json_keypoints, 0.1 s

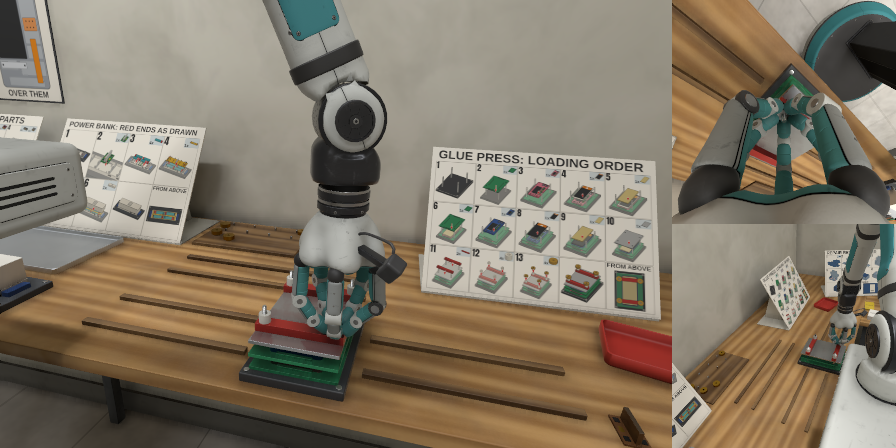R 217 -398 86, 0 0 -100, 21 98 0, 12, tips 0 -15 145, 13 -4 144, 8 11 144, -8 11 144, -14 -4 144. Base. Camera -199 -474 361, 93 19 -32, 21 -98 4
{"arm": {"points": [217.6, -397.8, 205.6, 213.9, -413.3, 85.6, 220.8, -381.9, 85.6], "thumb": [0.0, -15.1, 144.6], "index": [12.8, -4.2, 144.1], "middle": [8.0, 10.9, 143.8], "ring": [-8.2, 11.0, 143.8], "little": [-13.7, -4.5, 144.1]}, "base": [0.0, 0.0, 0.000]}

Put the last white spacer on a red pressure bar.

{"arm": {"points": [217.5, -397.3, 205.7, 213.6, -413.6, 85.7, 220.7, -381.1, 85.6], "thumb": [0.0, -15.4, 144.0], "index": [13.1, -4.0, 143.8], "middle": [7.8, 11.5, 143.5], "ring": [-8.0, 11.7, 143.6], "little": [-14.2, -4.3, 143.6]}, "base": [-0.1, 0.1, 0.000]}
